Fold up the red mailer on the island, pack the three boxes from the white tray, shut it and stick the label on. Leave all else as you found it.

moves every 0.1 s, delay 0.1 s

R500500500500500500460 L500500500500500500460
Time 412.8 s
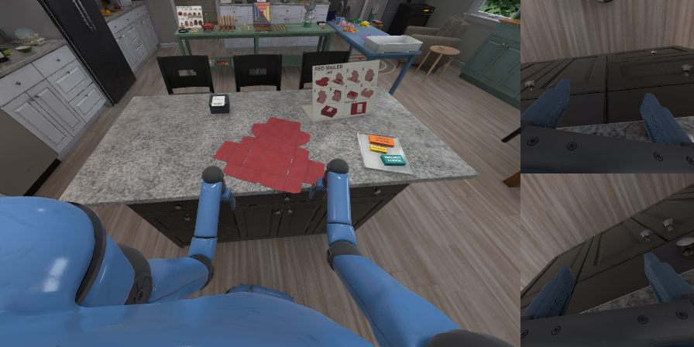C551 R579683360500600500402500521094e567637281 L460684350500600500402500521094e456650274 E512551

R498491493504500499460 L500489502508500499460
R496476482511500498460 L500472505520500498460
R495465473517500496500 L501463504522500498500
R494459468519500496500 L502461503517500498460
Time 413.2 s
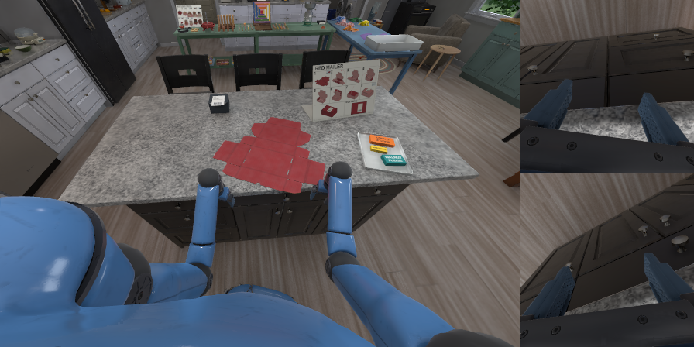C551 R578677354502599511402500521086e566641274 L460676351502598518402498520081e455651268 E512551

R493458468519500496460 L506465507512500497460
R494462472518500496460 L511472514509501497460
R496472481513500497460 L517479521508501497460
R498487492506500499465 L522484526507500496469
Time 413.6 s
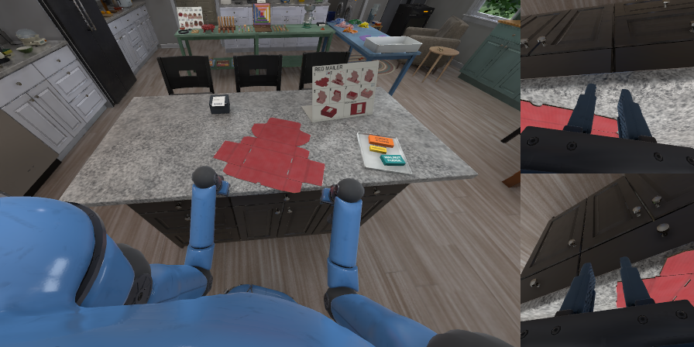C551 R575658342508591540402500521021e563650253 L465661358506593537402498521017e456651270 E512551

R500497499 L520489522505500497500
R501500501500500500500 L510494511
hold
hold
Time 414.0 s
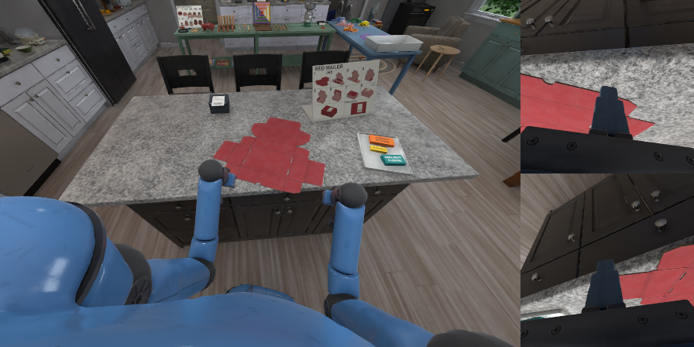C551 R575658341508591541402500521000e562650251 L470658363509591541402500521000e457650273 E512551

hold
hold
R500500500 E499500
E486504
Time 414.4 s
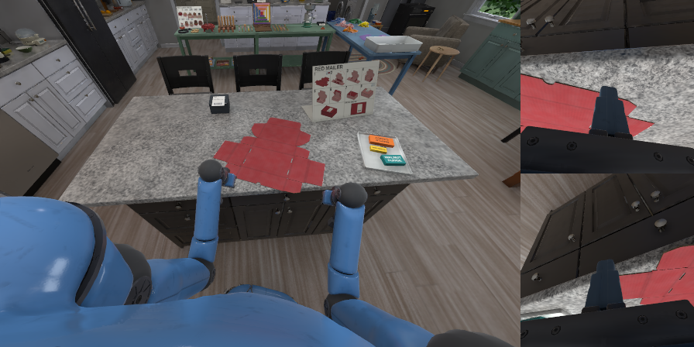C551 R575658341508591541402500521000e563650251 L470658363509591541402500521000e457650274 E512551

E465510
E450515
E455514
hold
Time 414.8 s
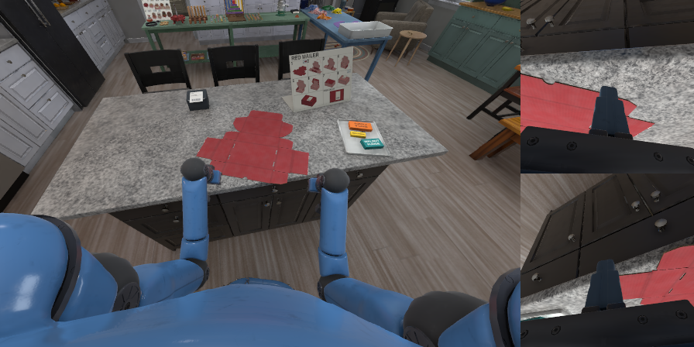C554 R556657352501591542400500504000e558649261 L449657356502591542400500504000e451649266 E503554

hold
hold
hold
hold
hold
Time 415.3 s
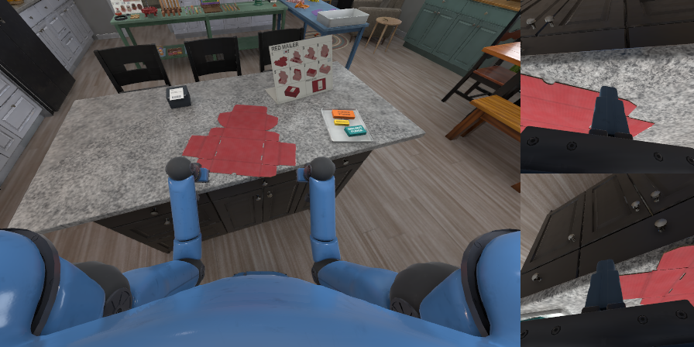C555 R551657354500591542400500500000e557649264 L443657354500591542400500500000e449649264 E500555

hold
R500497500 L500497500
R500490500e500491500 L500491500e500491500
R500482500e500482499 L500483500e500482499
R500478499e500478499 L500478500e500478500
R500479499e500479499 L500478499e500479500
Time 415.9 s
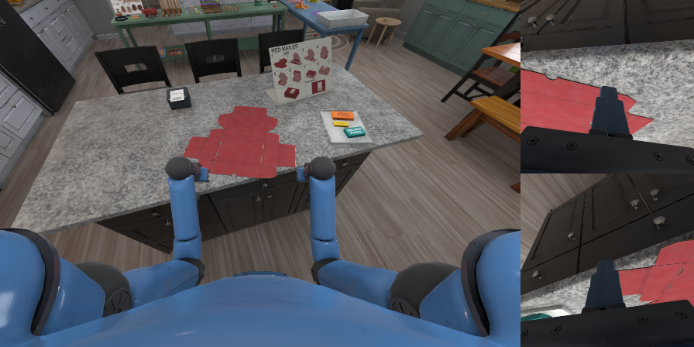C555 R551656354500591542400500500000e557649264 L443656354500591542400500500000e449649264 E500555

R500483499e500481498 L500482499e500481498
R500491500e500489498 L500491500e500489498
hold
hold
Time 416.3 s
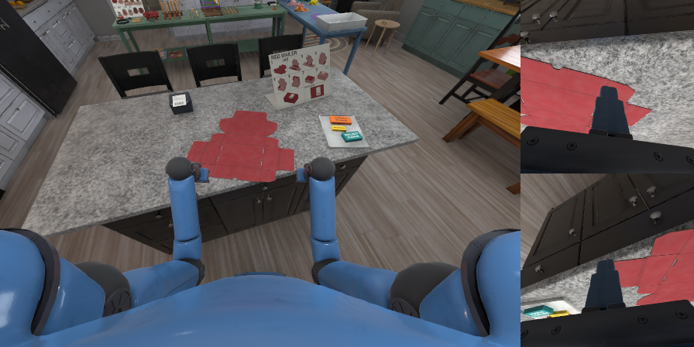C555 R551657354500591542400500500000e557649264 L443657354500591542400500500000e449649264 E500555

hold
hold
hold
B502503499
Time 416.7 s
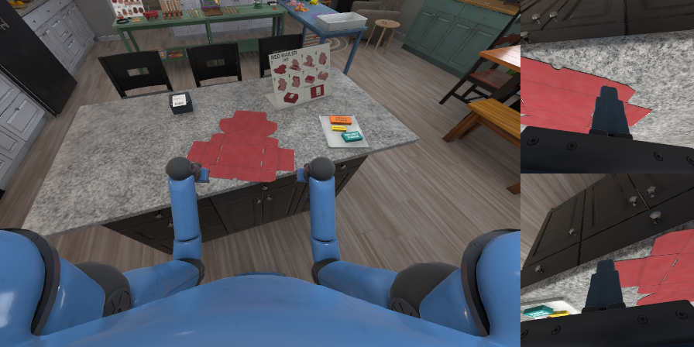C555 R551657354500591542400500500000e557649264 L443657354500591542400500500000e449649264 E500555

B508509496
B515517493
B521525490
L496503504 B526532488
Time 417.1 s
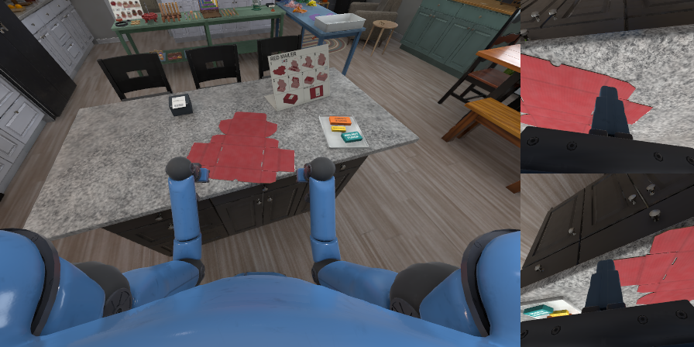C554 R550656355499590543400499500000e555649266 L443656355500590543400500500000e448649266 E500555

B531536486
B534539485
B534539484
B533538484
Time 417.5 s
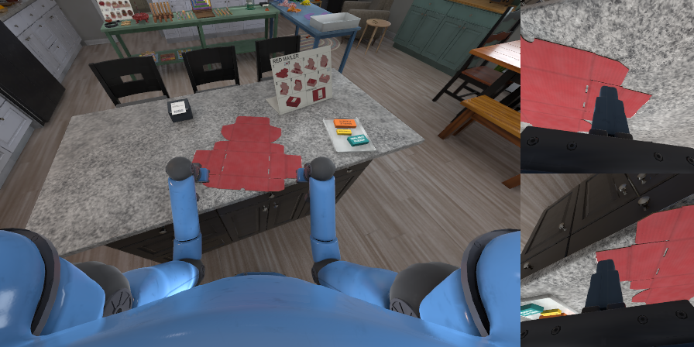C555 R551657354500591542400500500000e558649264 L444657354500591542400500500000e450649264 E500555

B531536485
B528532486
B523527488
B517521492
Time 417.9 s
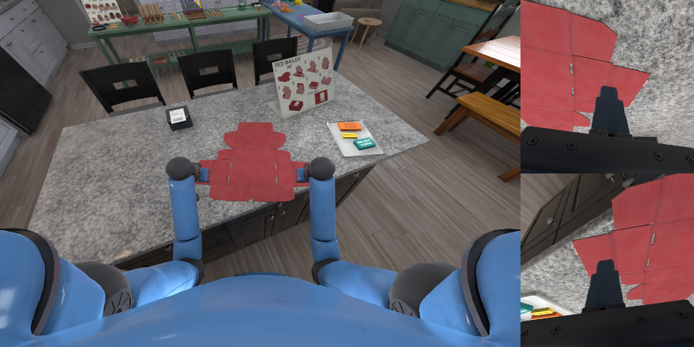C555 R551657354500591542400500500000e557649263 L444657354500591542400500500000e450649263 E500555

B511513495
hold
hold
hold
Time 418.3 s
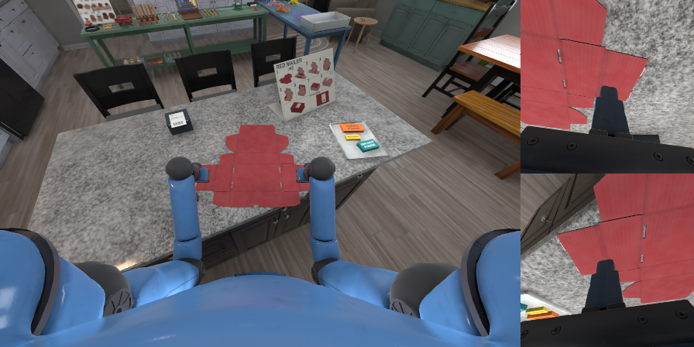C555 R552657354500591542400500500000e559649263 L444657354500591542400500500000e451649263 E500555

R502499498
hold
hold
R499507519496500500500 L497509519495500500500 B500500500
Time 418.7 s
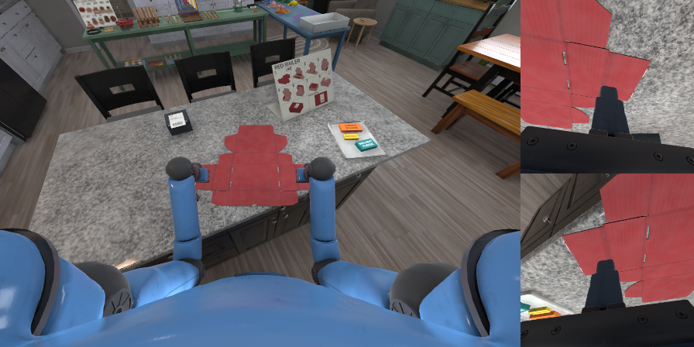C555 R551657354499591542400500500000e556649265 L443656354500591542400500500000e448649264 E500555

R502515537491500500500 L498515536491500500500
R506520549488500500500 L500518549489500500500
R507522553487500500500 L500521554487500500500
R505520551488500500500 L498520552488500500500
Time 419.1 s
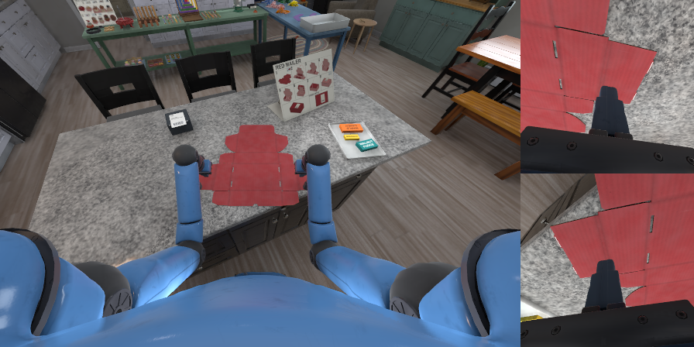C555 R552662368500595532400500500000e557644280 L443662368500595532400500500000e449644279 E500555

R503517547489500500500 L497518546489500500500
R502514540490500500500 L497516539490500500500
R502512533493500500500 L498513533493500500500
R502513530494500500500 L499512530495500500500
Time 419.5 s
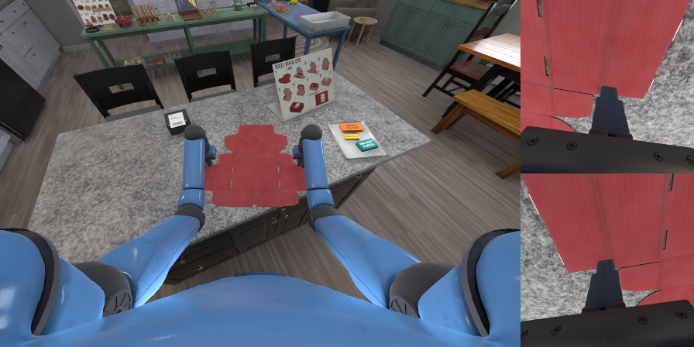C555 R554671390500599512400500500000e557627306 L442672389500599512400500500000e447627305 E500555

R502513528495500500500 L500513528495500500500
R502513523 L500514524
R501515518 L500514519
R499515516 L500514516
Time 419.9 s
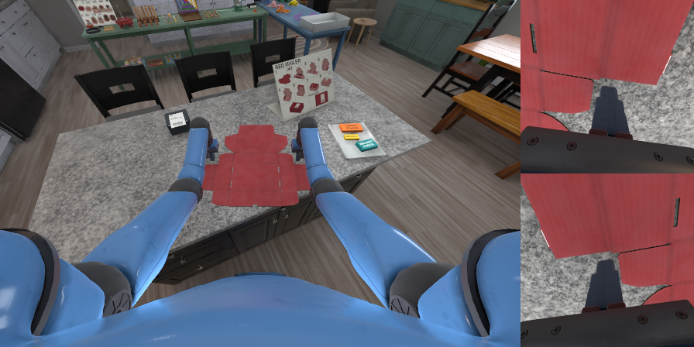C555 R554676400500600506400500500000e557616317 L441677400500600506400500500000e446616317 E500555

R499513515 L500513514502500500500
R499508509 L500509509
hold
hold
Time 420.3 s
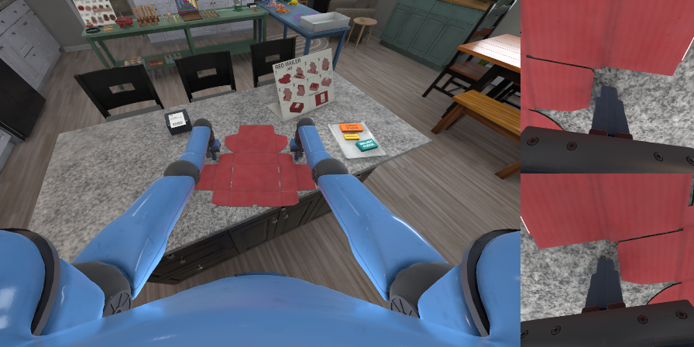C555 R554682406500600507400500500000e557603325 L441683406500600507400500500000e446604324 E500555

hold
hold
R501505497 L502503497
R500509496 L504507496499500500500
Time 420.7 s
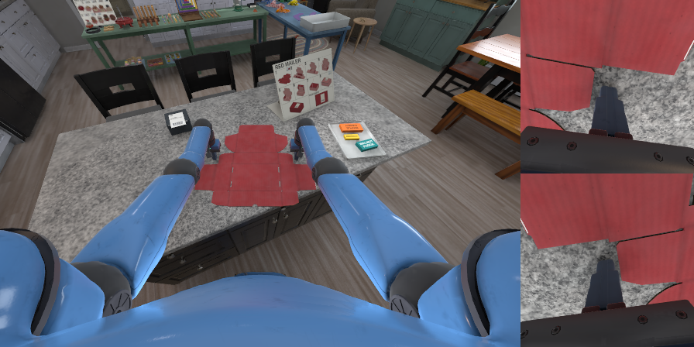C555 R554682407500600507400500500000e556603325 L441683406500600508400500500000e446604324 E500555

R497506497 L506506497
R493501499 L507501499
R492501499 L508501499
R493501500 L507501500
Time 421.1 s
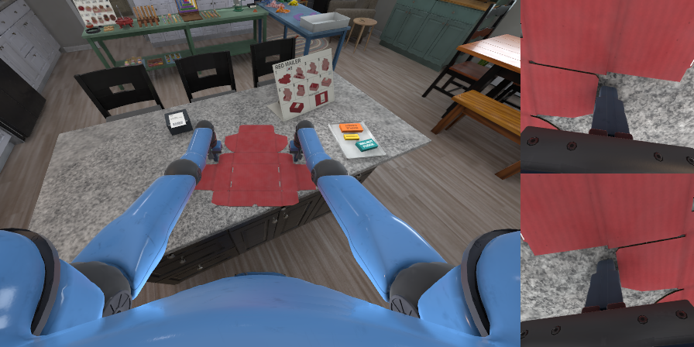C555 R553684406500600507400500500000e556604325 L444685405500600507400500500000e447605324 E500555

R496499500 L504499500
R496497500499500501500 L503497500
R496494500 L504494501498500499500
R496490500499500501500 L505491500497500499500
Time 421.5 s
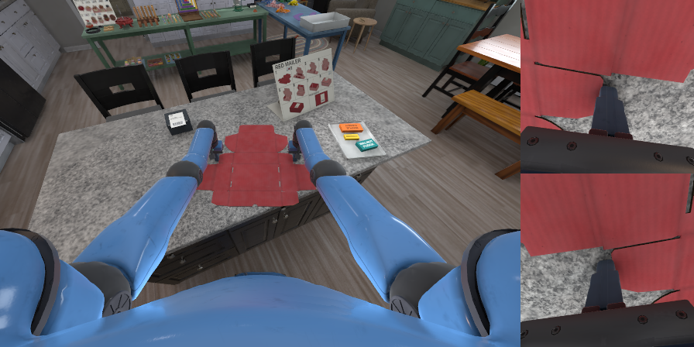C555 R552684405500600506400500500000e555604324 L444684405499600507400499499000e448606323 E500555

R495487500498499501500 L506487499497500499500
R493484500497499501500 L507485498497500499500
R490483499497500501500 L510482500497501499500
R487483499497500501500 L512482500497501499500
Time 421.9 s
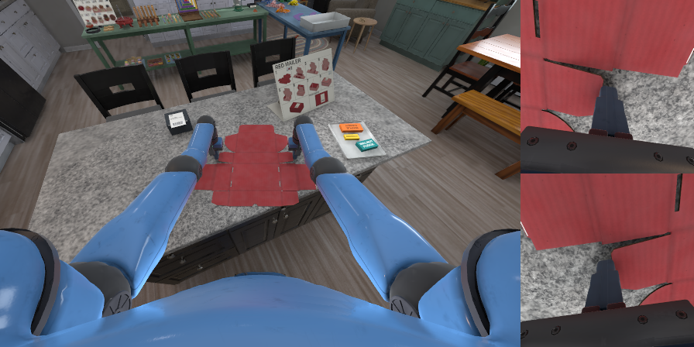C555 R551679406501600504400501499000e555602326 L445679405499600503400499499000e448602326 E500555

R484483500497500501500 L515483499
R484485500 L516486499
R488492500 L512493499
hold
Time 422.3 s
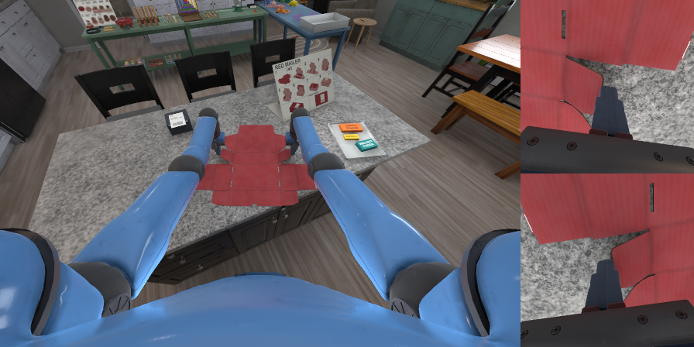C555 R547671406501600501400501500000e552600327 L450671406499600501400499500000e451602326 E500555

hold
hold
R511507501 L488508501
R523513502500500501500 L476515502
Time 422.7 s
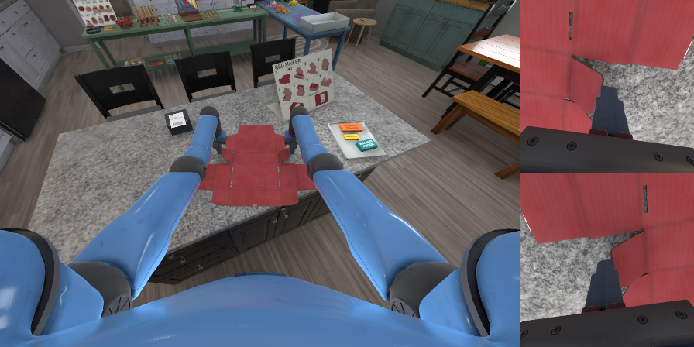C555 R546670406501600501400501500000e552600327 L451670406499600501400499500000e451602326 E500555

R522520502502500501500 L477521502502500500500
R513525501504500500500 L487525501505500500500
R504524499504500500500 L497523499505500500500
R495514499504500500500 L504514499503500500500
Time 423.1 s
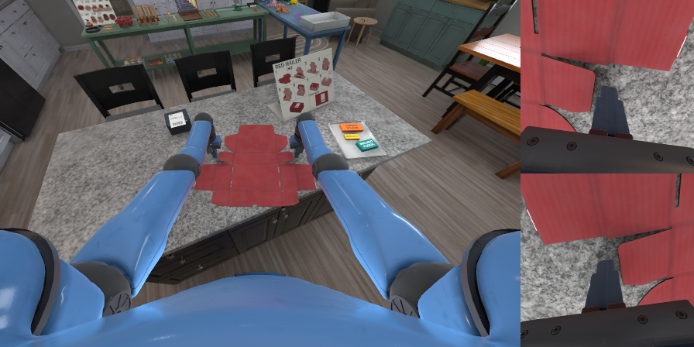C555 R554679406500600503400500499000e556601326 L443679405500600503400500500000e447602325 E500555

R488495499500500500500 L512495499499500500500
R483477500497500500500 L518477500496500500500
R478471501496500500500 L522471500496500500500
R474475499496500500500 L526474500497500500500
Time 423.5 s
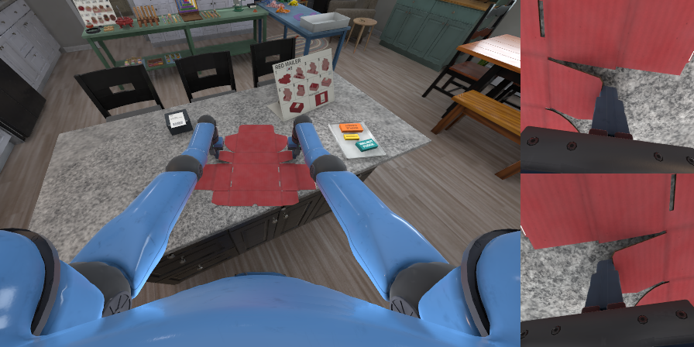C555 R550678406500600504400500499000e554601326 L447678406500600503400500500000e449601326 E500555

R472482499 L528482499
R471489500 L528489500
R470494500 L529495500499500499500
R468498500502500500500 L531498500
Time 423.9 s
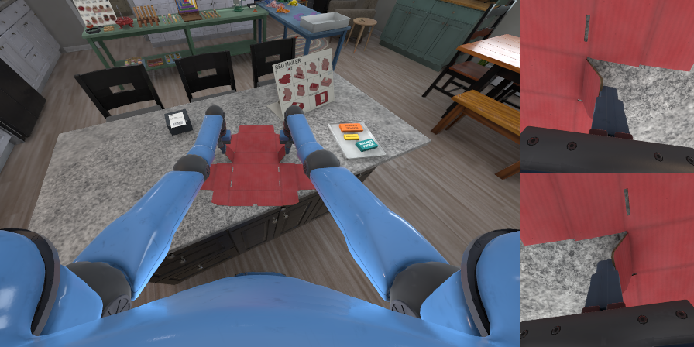C555 R538669406500600501400500500000e548597328 L458669406500600501400500500000e455601326 E500555

R469504499504500500500 L531504499500500500500
R471509499504500500500 L530509499502500500500
R474515499505500501500 L526515499503500500500
R478519500506500501500 L522520500504500500500
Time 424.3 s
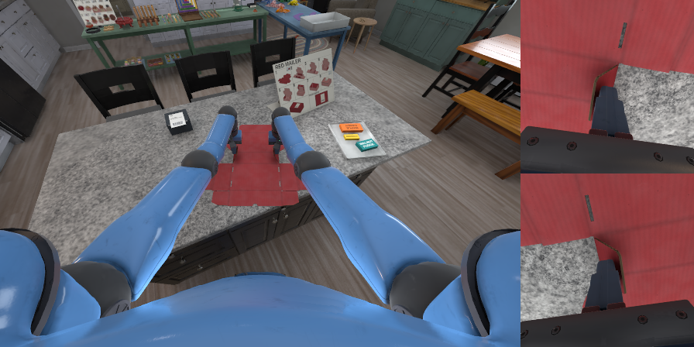C555 R525671406500600505400500500000e541597326 L472671406500600501400500500000e462598327 E500555

R483524500507500500500 L518524500506500500500
R487525500507500500500 L513525500507500500500
R493517499 L507516500
R499502500 L501502500501500499500
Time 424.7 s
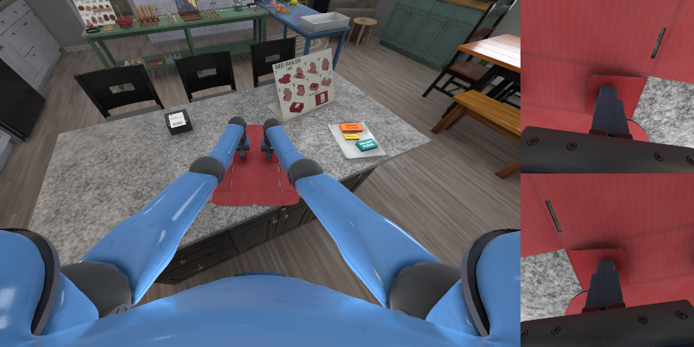C555 R516681406500599515400500499000e537603322 L480681406499600510400499499000e466603324 E500555

R508485500496500500500 L492485500497500499500
R519472500492500500500 L480472500493500500500
R530471498492500500500 L470471498493500500500
R538479494493500500500 L462479493495500500500
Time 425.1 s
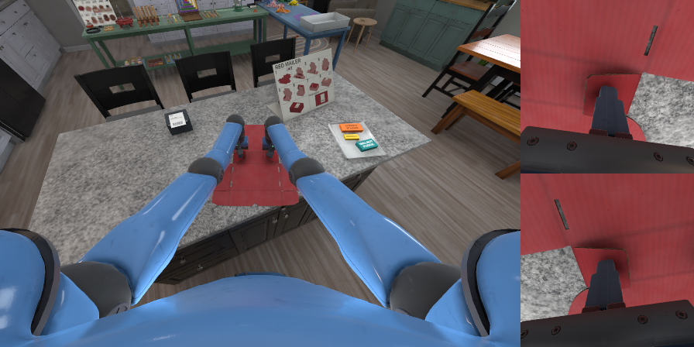C555 R520675406500600510400500499000e539601324 L476675406500600505400500499000e464601325 E500555

R546488487494500500500 L455487487497500500500
R549492482496500500500 L452492482
R542499473 L458499474
R533503466498500500500 L468503466
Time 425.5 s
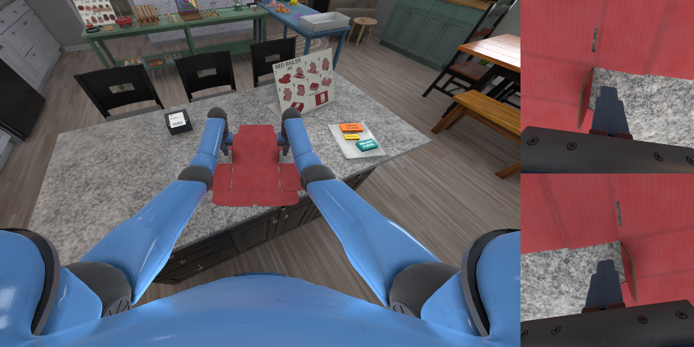C555 R539669401500600501400500499000e549609321 L457669401500600501400500500000e454611320 E500555

R524508457 L477508457
R517511451 L482511451
R514513447 L485513447
R513513446 L487513447
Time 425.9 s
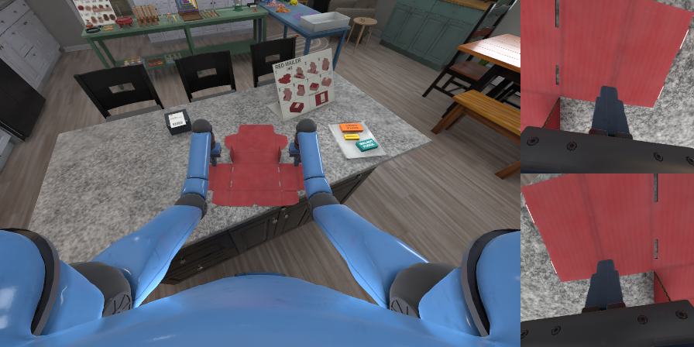C555 R550672383499600500400499499000e555628305 L446672383500600501400500500000e449629304 E500555

R509515446500500500500 L492515447
R504516448501500500500 L496516448500500500500
R501517451 L499516450
R500515456 L500515456500500500500
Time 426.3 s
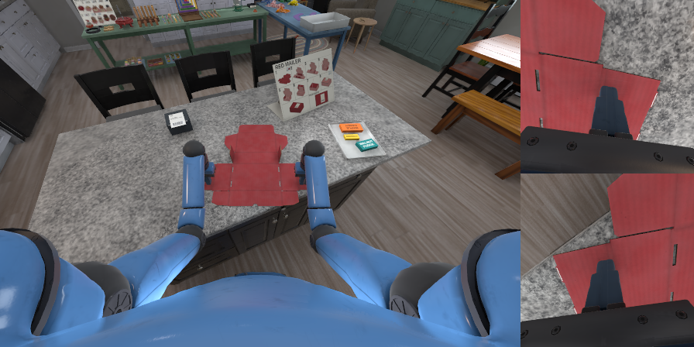C555 R555678360499600501400499499000e557642283 L442678360500600501400500500000e448642283 E500555

R500509474 L500509474
R500503492500500500500
hold
R500501502
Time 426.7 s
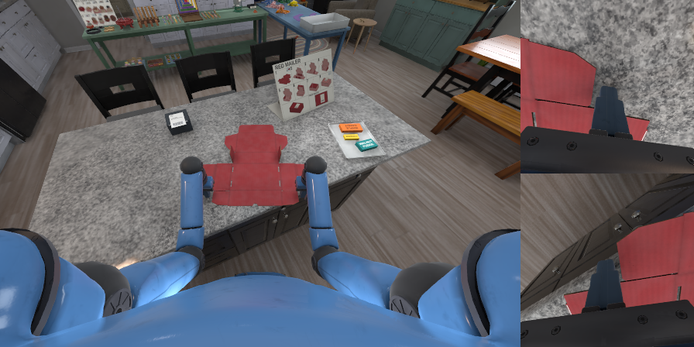C555 R555682349499600502400499499000e558647272 L442682348500600502400500500000e449647272 E500555

hold
hold
L500499498
R500499498 L500499498
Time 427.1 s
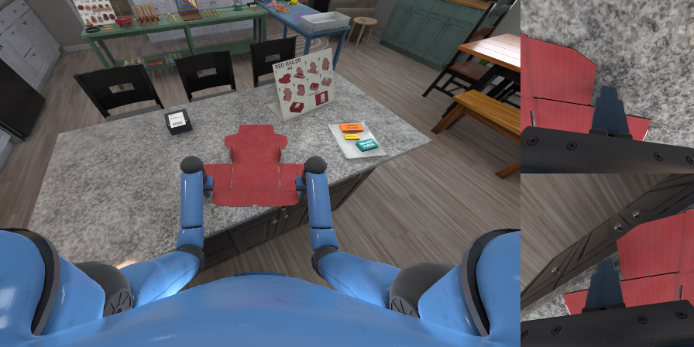C555 R555682348499600502400499499000e558647271 L442682348500600501400500500000e449647271 E500555

hold
hold
hold
R500506501499500500500 L501506500499500500500
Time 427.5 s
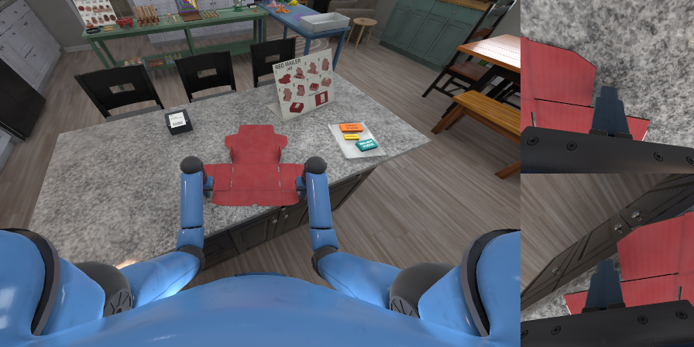C555 R555682348499600502400499499000e558647271 L442682348500600502400500500000e449647271 E500555

R499511501498500500500 L503511499
R496508500 L506508499499500500500
R493502500 L508502500
R492502500 L508502501
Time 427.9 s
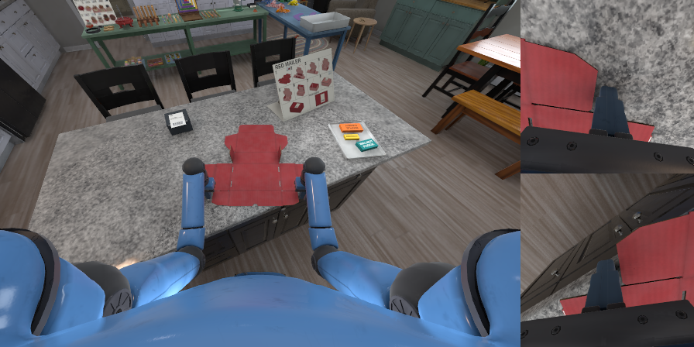C555 R554685349500600500400500500000e558647272 L443685348500600500400500500000e449647271 E500555

R493501501 L506501501
R496500501 L504500501
R496497501 L503497501
R496494501 L503494500
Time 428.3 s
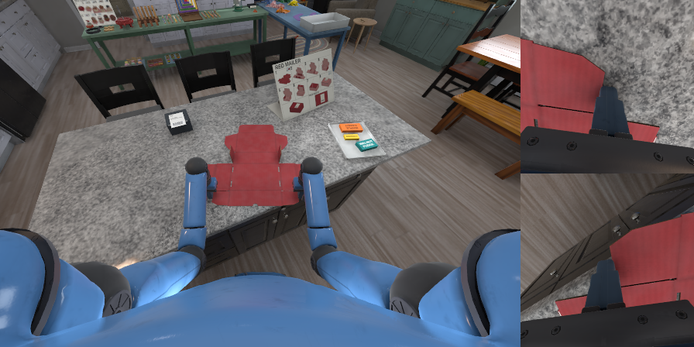C555 R552685349500600500400500500000e557647272 L445685348499600500400499499000e449647271 E500555

R496490500502499501500 L504490500502500499500
R494486499504499501500 L506487500504500499500
R493484499506500501500 L507484499506500499500
R491482499507500501500 L509482499507500499500
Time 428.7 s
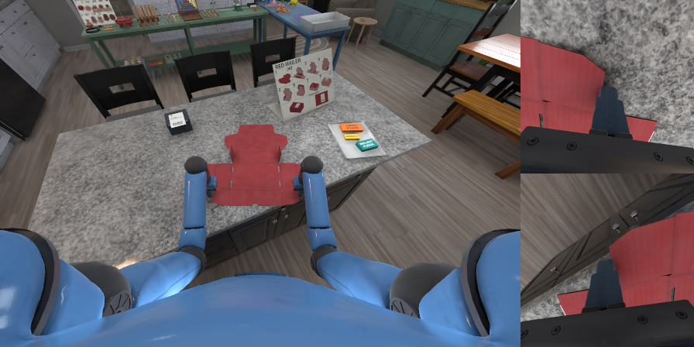C555 R552681348501600503400501499000e557647271 L445681348499600503400499499000e450647270 E500555

R489481499508500501500 L511481500508500499500
R486482500508500501500 L514481500508500498500
R485484500507500502500 L515484500507501498500
R489491500 L511492500
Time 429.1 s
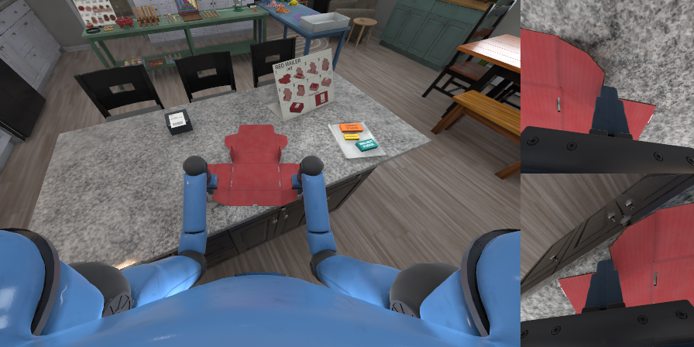C555 R548673349501599514400501500000e556648268 L449672348499599514400499499000e451648268 E500555

L506499500501500499500
hold
R498502500 L502502500
R500503500 L500503500
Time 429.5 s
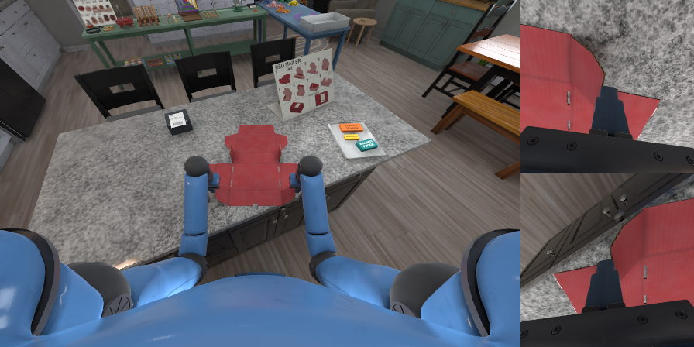C555 R546670349500598517400500499000e556648268 L451670348499598518400500499000e451648267 E500555

R512506501499500500500 L489506500498500499500
R523511501496500500500 L478512500496500499500
R522520501492500500500 L479520501492500500500
R513527501489500500500 L487527501489500500500
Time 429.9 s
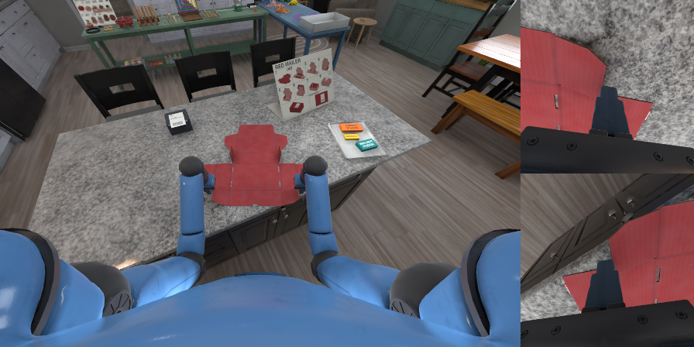C555 R552673349500599513400500499000e557648268 L445674348500599513400500499000e450648267 E500555

R503525500490500500500 L497525501490500500500
R496516500494500500500 L505516500495500500500
R488496499502500500500 L512495499502500500500
R482476499509500500500 L517476498509500500500
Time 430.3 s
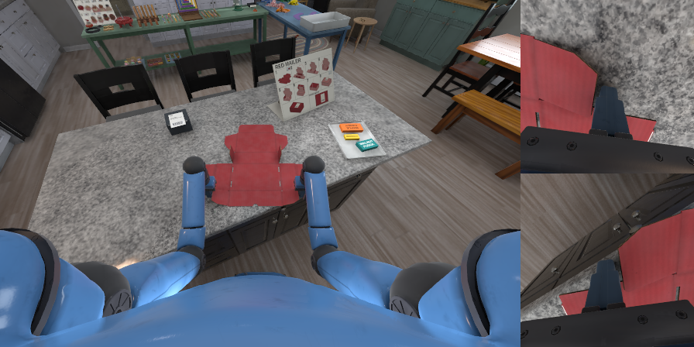C555 R552681348500600503400500499000e557647270 L446681348500600503400500499000e450647269 E500555

R478469498511500500500 L522469498512500500500
R474473498511500501500 L526473498510500500500
R473480499508500501500 L527481499507500500500
R473488501505500500500 L527487501505500500500
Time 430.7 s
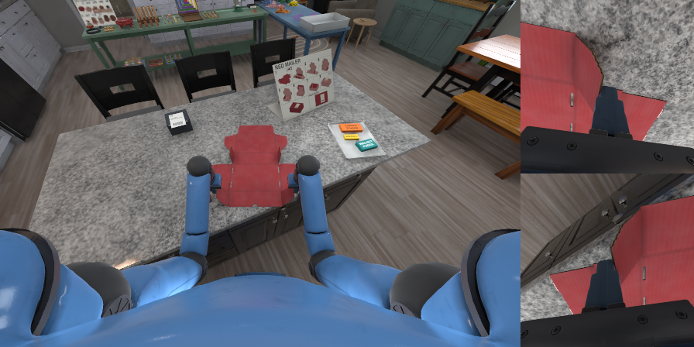C555 R542669349500598518400500499000e555648269 L456669348500598518400500499000e452648267 E500555

R471494502 L529494502
R470499501 L531500501
R470505500497500501500 L531505501498500499500
R471510499495500501500 L529510500496500499500
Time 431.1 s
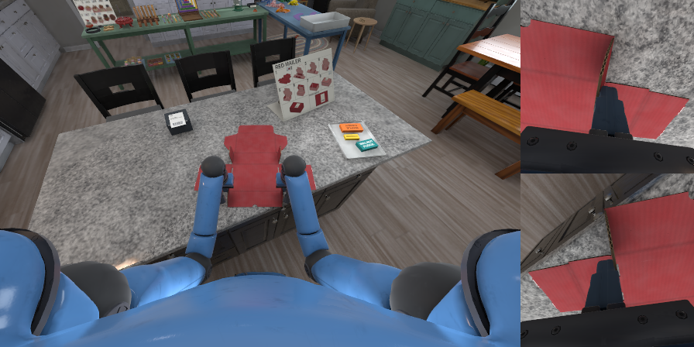C555 R530668349500598519400500499000e552647269 L468668348499598520400500499000e455648267 E500555

R473516499494500500500 L526515500495500500500
R477521500494500500500 L522520500494500500500
R482525500 L518525500495500499500
R487526500 L513527500
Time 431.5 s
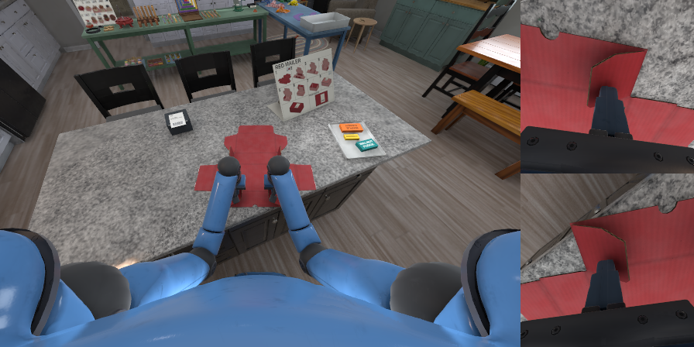C555 R519676349500599511400500499000e548646273 L478676348499599512400500499000e458647270 E500555

R493517499 L507517499
R499503499 L501502499
R507486499 L493486499501501500500
R517472501502500500500 L483472500502500500500
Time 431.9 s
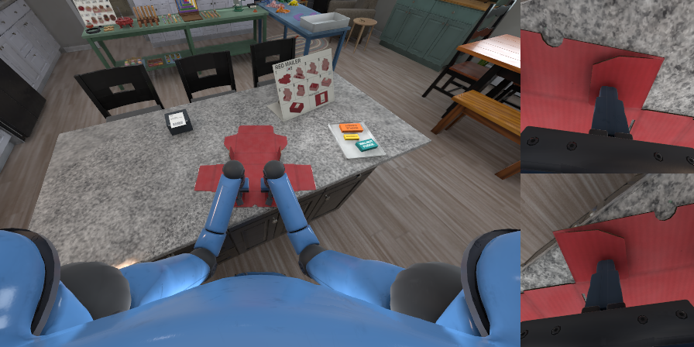C555 R517681349500599511400500499000e547646272 L480681348500599511400500499000e458647270 E500555

R527470503504500500500 L473471502504500500500
R535477504505500500500 L466478504505500500500
R543487508504500500500 L458486508504500500500
R549494512 L452493512
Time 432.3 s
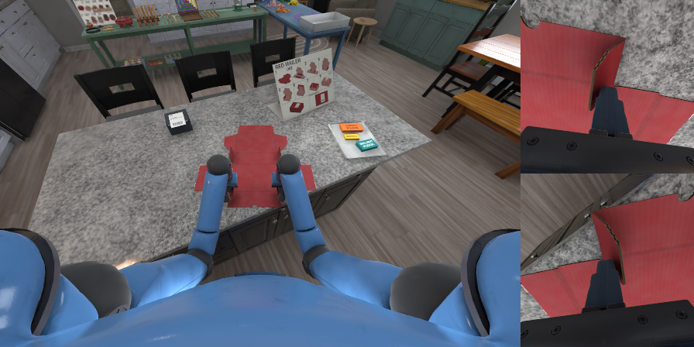C555 R530670350500599517400500499000e550647271 L467670350500599517400500499000e456647269 E500555

R550500517498500500500 L450500517498500500500
R548504522496500500500 L451504521496500501500
R546507525495500499500 L453507524494500501500
R545508525494500499500 L454508525494500500500
